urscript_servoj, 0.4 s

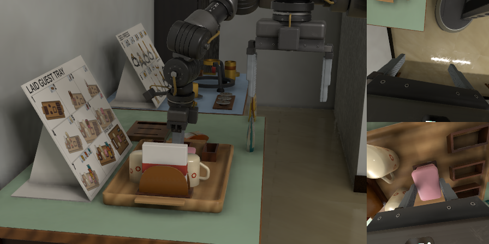R joints 95 3 -124 73 -62 10 -17, 593 -116 68, 5 -9 -100, -4 -100 8, 57. L joints 143 50 -122 140 -72 29 -104, 360 321 323, 0 0 -100, -99 15 0, 110. Torso joints 742. Base. Camera 439 1334 546, 9 -96 -27, -99 -10 2
servoj([1.6527, 0.0600, -2.1675, 1.2728, -1.0887, 0.1734, -0.2938]) # right
rq_move(123) # right
servoj([2.4885, 0.8657, -2.1313, 2.4387, -1.2630, 0.4997, -1.8078]) # left
rq_move(0) # left
set_torso([0.742])
set_base([0.000, 0.000, 0.0000])

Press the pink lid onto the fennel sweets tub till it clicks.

servoj([1.6470, 0.0706, -2.1721, 1.2521, -1.0776, 0.1864, -0.3193]) # right
rq_move(145) # right
set_base([0.000, 0.000, 0.0001])
